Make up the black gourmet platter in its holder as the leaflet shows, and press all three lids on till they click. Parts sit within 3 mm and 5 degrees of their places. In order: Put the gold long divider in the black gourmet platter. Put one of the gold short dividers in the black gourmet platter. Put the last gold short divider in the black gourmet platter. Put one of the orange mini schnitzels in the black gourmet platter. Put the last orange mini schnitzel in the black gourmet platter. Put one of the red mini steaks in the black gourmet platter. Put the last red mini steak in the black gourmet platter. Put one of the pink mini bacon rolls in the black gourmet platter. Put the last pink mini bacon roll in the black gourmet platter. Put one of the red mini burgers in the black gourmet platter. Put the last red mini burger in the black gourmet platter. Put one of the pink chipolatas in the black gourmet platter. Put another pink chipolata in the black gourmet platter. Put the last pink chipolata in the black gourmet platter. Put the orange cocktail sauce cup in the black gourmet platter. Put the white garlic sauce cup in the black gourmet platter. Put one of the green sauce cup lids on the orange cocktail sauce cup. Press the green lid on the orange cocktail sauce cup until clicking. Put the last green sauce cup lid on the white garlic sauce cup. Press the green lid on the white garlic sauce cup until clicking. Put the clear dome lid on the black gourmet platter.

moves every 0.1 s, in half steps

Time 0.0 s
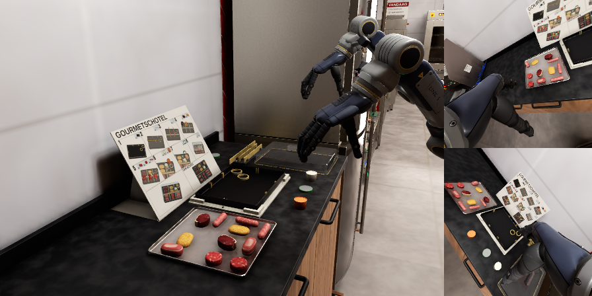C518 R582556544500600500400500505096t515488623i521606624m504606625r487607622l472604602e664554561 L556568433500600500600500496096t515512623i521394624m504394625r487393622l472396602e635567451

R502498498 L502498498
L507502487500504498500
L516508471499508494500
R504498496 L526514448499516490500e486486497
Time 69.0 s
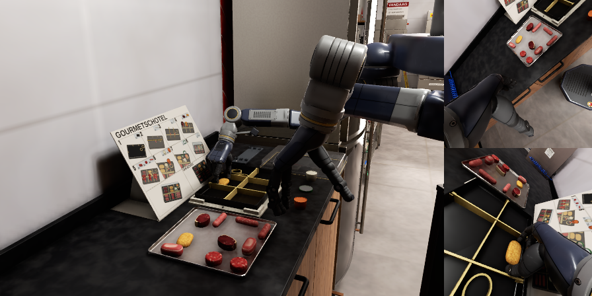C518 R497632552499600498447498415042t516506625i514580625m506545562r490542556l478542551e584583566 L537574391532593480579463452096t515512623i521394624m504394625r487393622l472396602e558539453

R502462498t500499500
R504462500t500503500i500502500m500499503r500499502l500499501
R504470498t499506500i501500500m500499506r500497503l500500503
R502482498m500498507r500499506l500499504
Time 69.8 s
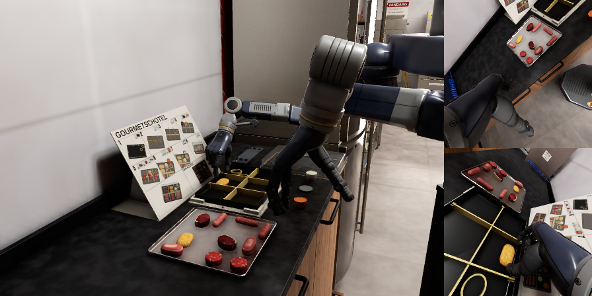C518 R497624551499600498447497415040t515509625i515584625m506543573r490540563l478539557e584580568 L537574391532593480579463452096t515512623i521394624m504394625r487393622l472396602e558539453

Rr500500502
Rr500500502
Ri500501500l500500501
Rt500495501i499506501
Rt500487500i500514500
Rt500482499i500517499
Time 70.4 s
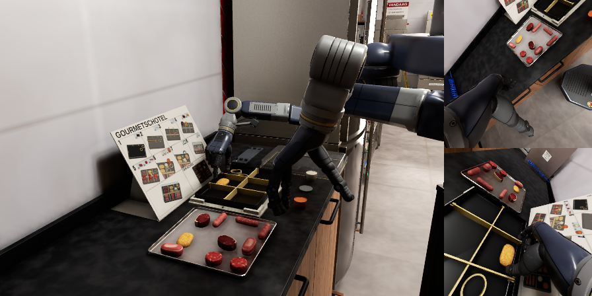C518 R497624551499600498447497415045t515506625i515589626m506544574r490540565l479539559e584580567 L537574391532593480579463452096t515512623i521394624m504394625r487393622l472396602e558539453

Rt500484498i500514498r500500501
Ri500507498
hold
hold
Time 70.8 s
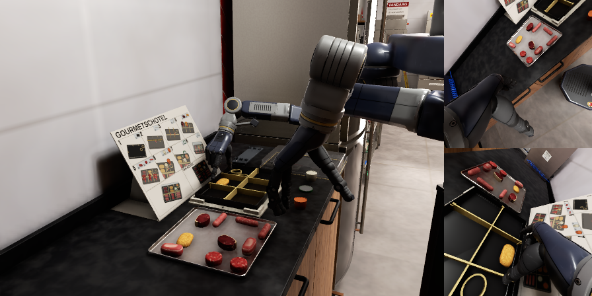C518 R497624551499600498447497415072t515488623i515605624m506544574r490540566l479539560e584580568 L537574391532593480579463452096t515512623i521394624m504394625r487393622l472396602e558539453

hold
R496498480502498500500t500508501i500490502 L517498507e515484513
R491498461502496500500t500516501i500482499 L532496519e535470529
R485498437500494500500t500515498i500484496 L551492532e548480540
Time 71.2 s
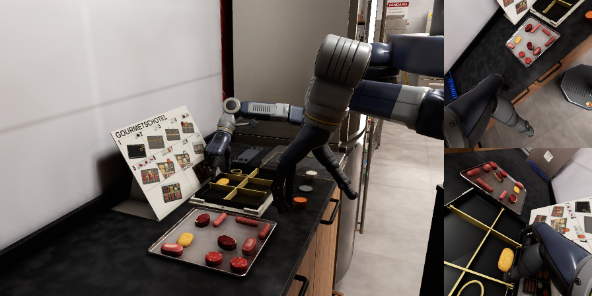C518 R496623549499600498448498414064t515493624i515599625m506544574r490540566l479539560e582581567 L539574392532593481579463452096t515512623i521394624m504394625r487393622l472396602e562536456

R477498418500492500500t500510496i500494498e465498487 L564490539e550502540
R472498406502490500500t500505495i500499497e456496482 L559492537
R471498402502490500500t500500502i500499500r500500499e452496476 L551494532
R471500400500490500500t500498502i500499498r500501500e449498472 L538496521
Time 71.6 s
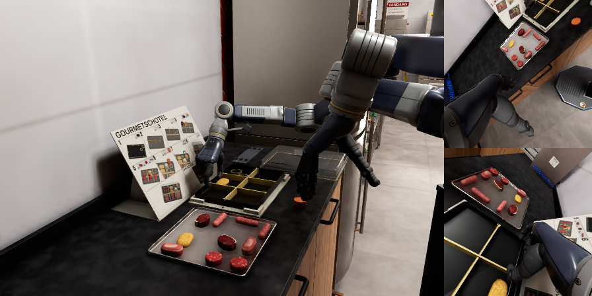C518 R489624528500600499455499411044t515506621i515587621m506544574r490540566l479539560e573580563 L553572402531593480579463452096t515512623i521394624m504394625r487393622l472396602e573536464

R469498402500490502500t500500499r500501500e447496468 L525496512
R469498402500488502500r500500501e445492465 L512498505
R471498402500488500500t497501498
R471498402500490500500t500500499
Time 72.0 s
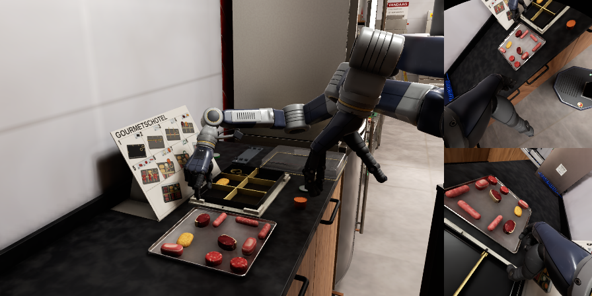C518 R482624506500600499463499407044t514507620i515587620m506544574r490540567l479539560e561579555 L556571404531593480579463452096t515512623i521394624m504394625r487393622l472396602e576537466

R471496402500490502500
R471498402502490502500t501500499r500500499
R471498402502490500500e442480437
R472498404500490500500e448478434
